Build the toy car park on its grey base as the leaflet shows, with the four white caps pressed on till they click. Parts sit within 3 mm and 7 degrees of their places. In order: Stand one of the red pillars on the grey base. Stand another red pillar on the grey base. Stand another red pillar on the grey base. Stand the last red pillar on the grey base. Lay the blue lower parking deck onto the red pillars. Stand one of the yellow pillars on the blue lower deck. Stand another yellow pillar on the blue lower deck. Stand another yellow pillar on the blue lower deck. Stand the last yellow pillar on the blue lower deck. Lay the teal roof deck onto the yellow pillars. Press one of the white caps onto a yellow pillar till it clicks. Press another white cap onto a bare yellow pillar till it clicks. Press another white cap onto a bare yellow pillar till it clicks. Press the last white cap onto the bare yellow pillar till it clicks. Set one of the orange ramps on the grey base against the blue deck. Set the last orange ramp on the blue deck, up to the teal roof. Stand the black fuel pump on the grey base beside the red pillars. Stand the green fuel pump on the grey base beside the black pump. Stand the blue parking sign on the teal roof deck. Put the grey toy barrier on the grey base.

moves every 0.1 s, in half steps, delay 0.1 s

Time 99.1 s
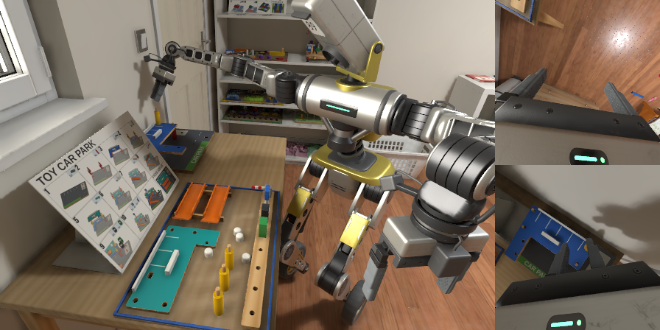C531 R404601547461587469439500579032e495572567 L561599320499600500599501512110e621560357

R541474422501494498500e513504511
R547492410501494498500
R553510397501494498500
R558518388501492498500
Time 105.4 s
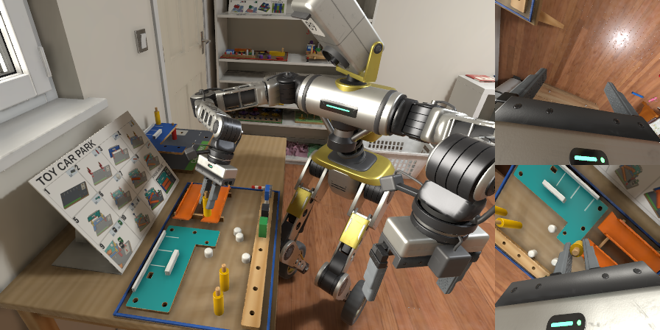C531 R468630417471592475435500576020e463587499 L561599320499600500599501512110e621560357

R436488615500530500500
R436488615502530501500
R435488613502530501500
R435488613500528500500
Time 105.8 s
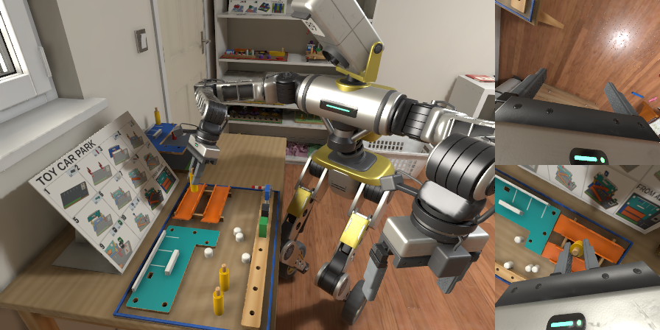C531 R455628442466592482453500589020e465584523 L561599320499600500599501512110e621560357

R433488612500528500500
R431488611500530500500
R430488610501530498500
R428486609500528500500
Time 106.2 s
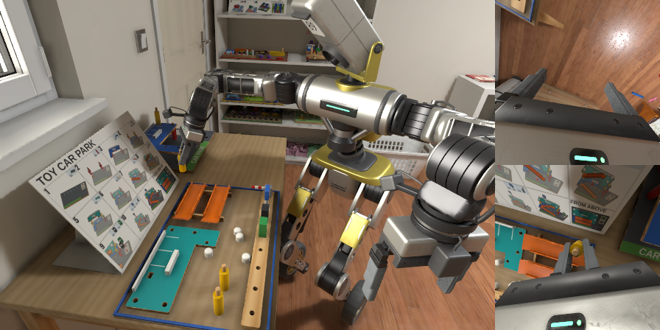C531 R441625466464593489473501596020e473579543 L561599320499600500599501512110e621560357

R425486606502528501500
R422486602502530501500
R417486595500528500500
R414488587500526500500
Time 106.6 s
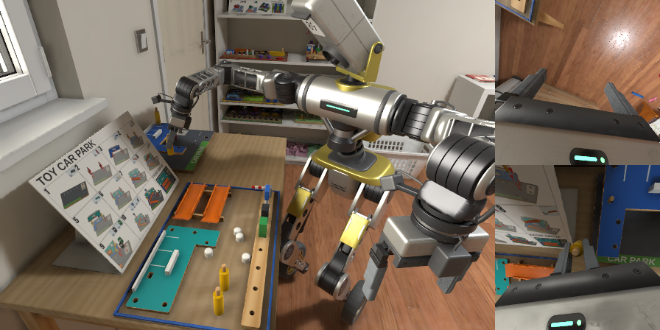C531 R427622486462593496492501600020e480575553 L561599320499600500599501512110e621560357

R417490568502524501500
R419492547501520503500
R416494525501516503500
R412496514500512500500
